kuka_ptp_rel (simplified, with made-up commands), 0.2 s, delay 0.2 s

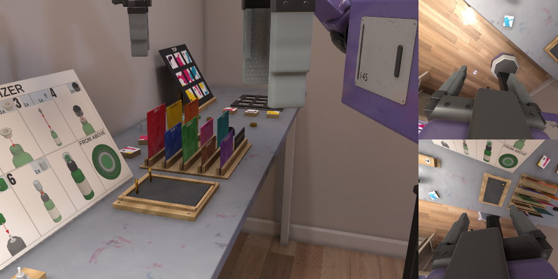R joints 134 -8 30 47 19 -107 61, 594 -43 1197, 0 0 -100, 0 -100 0, 94. L joints 159 -15 -39 96 53 -92 -13, 457 392 1205, 0 0 -100, 0 -100 0, 94. Torso joints 791. Base. Camera 554 752 1273, -11 -94 -32, -99 11 -1

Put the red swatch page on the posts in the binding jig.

R: PTP_REL {A1 -1.84, A2 5.05, A3 3.58, A4 3.10, A5 -4.63, A6 -0.33, A7 -5.67}
L: PTP_REL {A1 -0.02, A2 -0.09, A3 0.06, A4 0.04, A5 0.02, A6 0.04, A7 0.04}
